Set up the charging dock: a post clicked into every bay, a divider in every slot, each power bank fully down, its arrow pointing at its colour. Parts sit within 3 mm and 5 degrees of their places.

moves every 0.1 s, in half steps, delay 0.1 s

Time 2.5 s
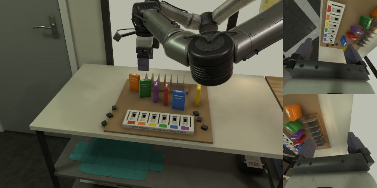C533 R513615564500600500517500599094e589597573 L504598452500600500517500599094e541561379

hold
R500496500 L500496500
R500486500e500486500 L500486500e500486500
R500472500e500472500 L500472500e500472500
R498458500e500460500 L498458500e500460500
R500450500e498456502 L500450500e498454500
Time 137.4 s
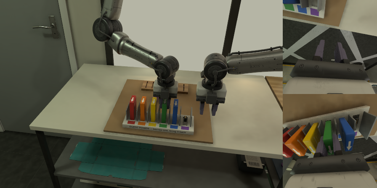C533 R524650456500600500599500483019e463582506 L560635425500600500599500483031e636563409

hold
hold
R500506500500500500512
R500502500
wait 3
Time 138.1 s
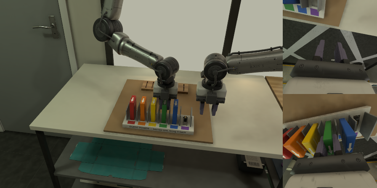C533 R524651456500600500599500483019e464583506 L560635425500600500599500483031e636563409

R500498500
R500486500e501500506
R498472500500500500506
R499456504
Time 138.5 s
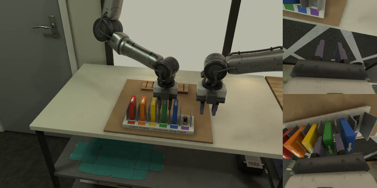C533 R524650456500600500599500483031e464583506 L560635425500600500599500483031e636563409

R498446512
R494452542500502500500
R489468575
R485484605502504500500
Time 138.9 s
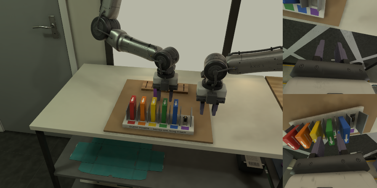C533 R524640459500600499598500483037e460582509 L560635425500600500599500483031e636563409

R482492617500506500500
R484502621
R484508621500504500500
R484516609502504500500
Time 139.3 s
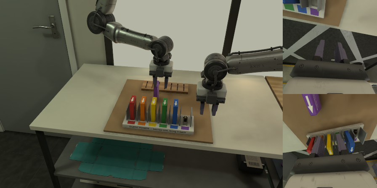C533 R520638482500600499598500479037e453579526 L560635425500600500599500483031e636563409

R488522591502504500500
R492526558
R496524530500502500500
R498516510
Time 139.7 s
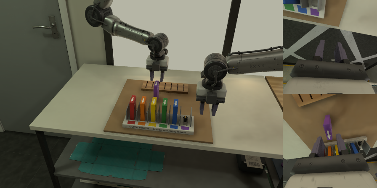C533 R518642500500600500597500477037e450574539 L560635425500600500599500483031e636563409

hold
hold
hold
hold
hold
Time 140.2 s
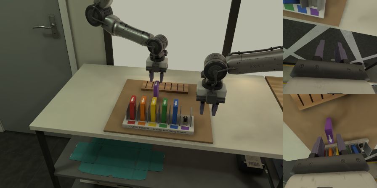C533 R518644502500600500597500477037e450574540 L560635425500600500599500483031e636563409

R498516498
R498532498500498500500
R498542498
R500542500
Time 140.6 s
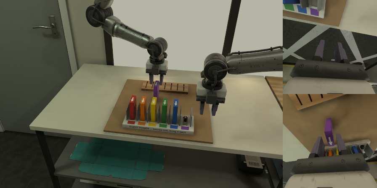C533 R518648501500600500597500477037e450574539 L560635425500600500599500483031e636563409

R500534500
R500522500
R500510500
hold
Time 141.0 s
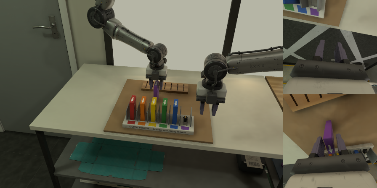C533 R517655501500600500597500477037e452576538 L560635425500600500599500483031e636563409

hold
R500500500500500500463
hold
hold
hold
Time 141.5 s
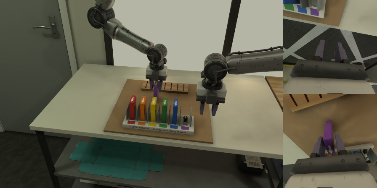C533 R517655501500600500597500477028e452576538 L560635425500600500599500483031e636563409

hold
hold
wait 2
R500488500e500498510 L507494495500500500540
R500472500 L516486489500500500540
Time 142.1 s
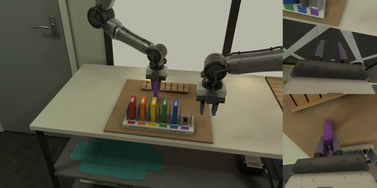C533 R517655501500600500597500477019e452576538 L560635425500600500599500483031e636563409

R505446495 L533474478500500500540
R509424484 L543462468500500500540
R522406462500498500500 L551456461500500500540
R534402442 L550456465500500500540
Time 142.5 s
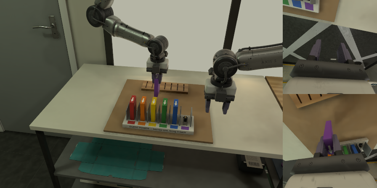C533 R519642499500600500597500477019e451575539 L567629420500600500599500483053e642557406

R548410422500496500500 L540466475500500500537
R557426410 L526478483
R561442400500496500500 L512492492
R564456395
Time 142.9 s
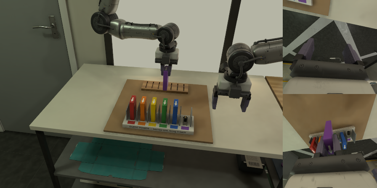C533 R529625483500600500598500480019e457580528 L574622415500600500599500483089e649546402

R565474391500498500500 L500500500
R565494391498498500500e579514410
R558534404498496500500e570506428
R546570424
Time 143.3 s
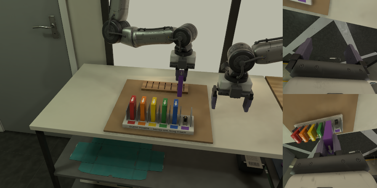C533 R542621461500600500598500482019e473585508 L574622415500600500599500483094e649546401

R528596455500498500500
R513600478
R503580496
R497550504
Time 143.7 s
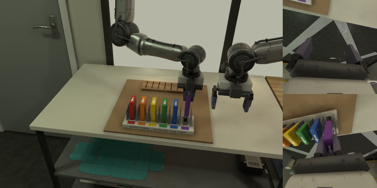C533 R547640452500600501599500483019e482585500 L575622415500600500599500483094e649546401

R497524504
hold
hold
hold
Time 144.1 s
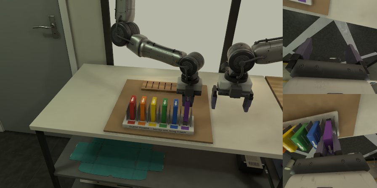C533 R547644452500600500599500483019e482585500 L574622415500600500599500483094e649546401

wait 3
R500502498
R498508498
R498512498
R500514500
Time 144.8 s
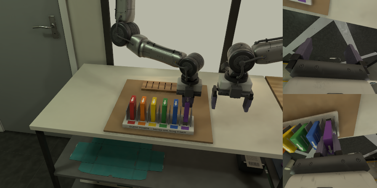C533 R547646452500600500599500483019e482585500 L574622415500600500599500483094e649546401

R500516500
R500516500
R500518500
R500520500
